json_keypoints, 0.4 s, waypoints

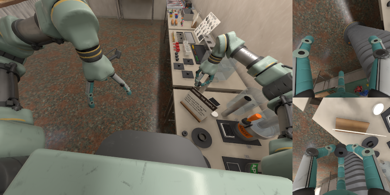R 579 -282 1071, -11 10 -99, -96 -25 8, 29, tips 0 -24 146, 20 11 146, -18 10 146. L 347 183 1219, -1 0 -100, 0 -100 0, 142, tips 0 82 147, 71 -41 147, -71 -41 147. Base. Camera 112 7 1525, 58 6 -81, 10 -100 0
{"right": {"points": [592.1, -293.3, 1189.6, 603.2, -275.3, 1069.0, 555.5, -287.7, 1072.8], "thumb": [0.0, -24.5, 145.8], "index": [19.9, 11.0, 146.2], "middle": [-18.2, 10.2, 146.4]}, "left": {"points": [349.0, 183.0, 1338.7, 347.5, 101.8, 1218.8, 347.4, 263.9, 1218.6], "thumb": [0.0, 82.0, 146.6], "index": [71.1, -41.0, 146.5], "middle": [-71.1, -41.1, 146.5]}, "base": [0.0, 0.0, 0.000]}

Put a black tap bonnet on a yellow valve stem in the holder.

{"right": {"points": [579.5, -293.7, 1196.4, 584.5, -277.6, 1076.3, 551.2, -286.2, 1078.7], "thumb": [0.0, -15.8, 142.2], "index": [9.8, 5.1, 141.7], "middle": [-8.3, 3.7, 141.6]}, "left": {"points": [334.7, 183.2, 1342.6, 334.5, 102.0, 1222.7, 334.5, 264.1, 1222.5]}, "base": [-2.0, -0.1, 0.000]}
